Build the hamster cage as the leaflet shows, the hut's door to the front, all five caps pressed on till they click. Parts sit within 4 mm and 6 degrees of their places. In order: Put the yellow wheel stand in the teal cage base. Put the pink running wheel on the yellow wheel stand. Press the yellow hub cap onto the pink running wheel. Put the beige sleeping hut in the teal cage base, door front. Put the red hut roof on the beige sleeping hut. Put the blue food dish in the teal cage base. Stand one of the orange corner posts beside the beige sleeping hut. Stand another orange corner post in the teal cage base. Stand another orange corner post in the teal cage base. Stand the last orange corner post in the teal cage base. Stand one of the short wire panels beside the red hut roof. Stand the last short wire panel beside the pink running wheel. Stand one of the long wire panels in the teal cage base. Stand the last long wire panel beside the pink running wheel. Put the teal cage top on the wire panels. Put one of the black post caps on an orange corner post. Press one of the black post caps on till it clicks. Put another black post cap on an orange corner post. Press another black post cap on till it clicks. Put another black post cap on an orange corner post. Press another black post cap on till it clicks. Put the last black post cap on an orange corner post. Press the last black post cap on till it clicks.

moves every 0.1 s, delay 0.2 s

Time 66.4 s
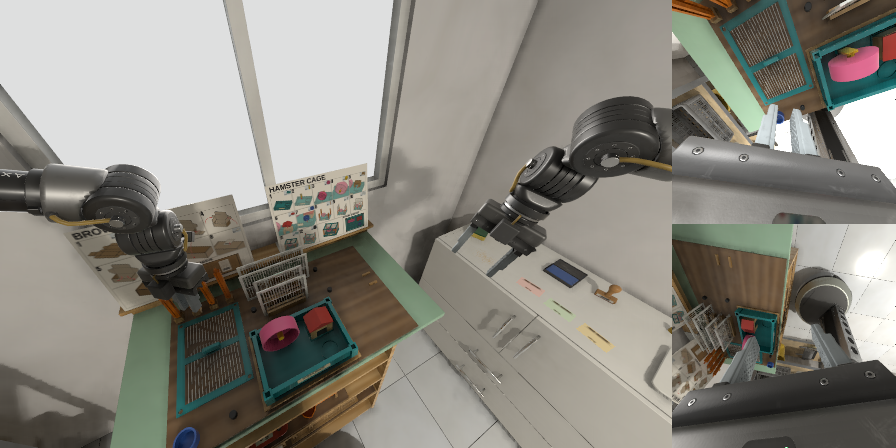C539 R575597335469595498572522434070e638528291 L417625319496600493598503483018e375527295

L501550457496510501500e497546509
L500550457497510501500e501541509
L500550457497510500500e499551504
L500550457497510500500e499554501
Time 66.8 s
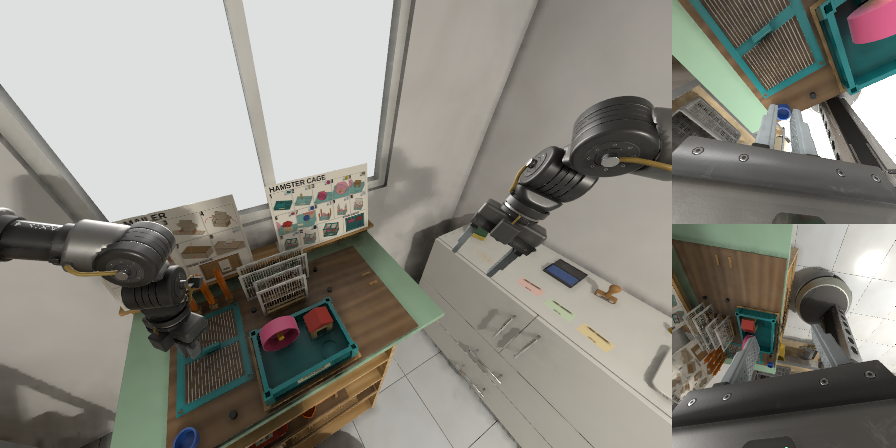C539 R575597335469595498572522434070e638528291 L417645303493599489595503470018e372543298

L500550457496510500500e503555500
L500548458496510500500e506551499
L500543462497509500500e502552492
L501535468497507500500e499545489
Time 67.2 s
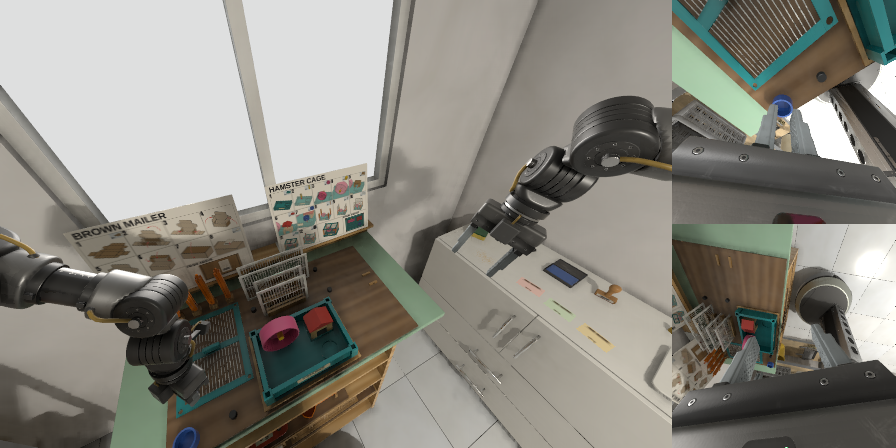C539 R575597335469595498572522434070e638528291 L417664286491599486590502457018e373563299

L501525478498505500500e500532491
L500516486499503500500e502517496
L500508493e501507499
Le500502499
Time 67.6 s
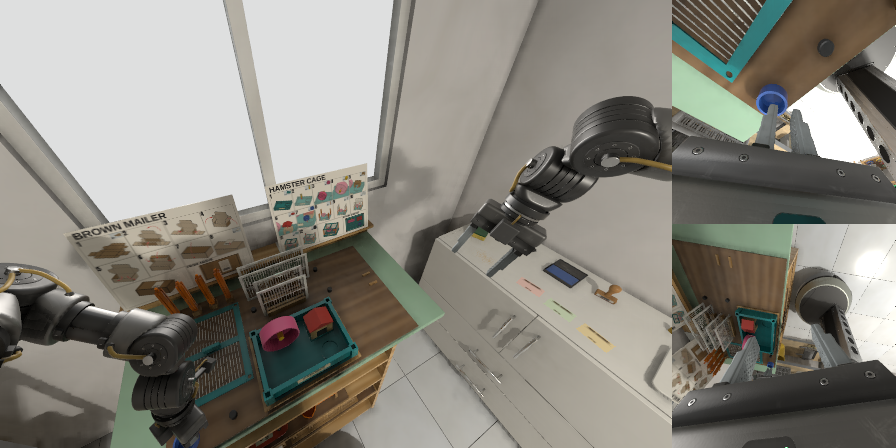C539 R575597335469595498572522434070e638528291 L418678274489598482585500448018e374580296

hold
hold
hold
L499505499
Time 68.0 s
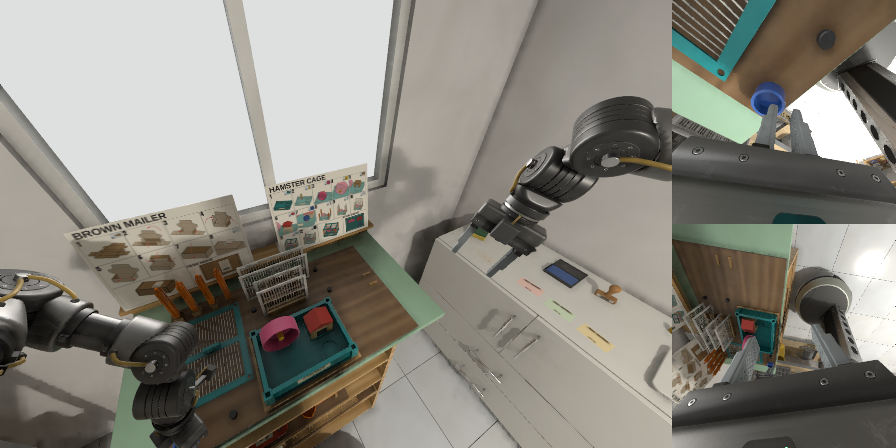C539 R575597335469595498572522434070e638528291 L418681272489598483585500447018e374582296

L498510498
L497516497
L497517497e496515490
L498515497e496516489
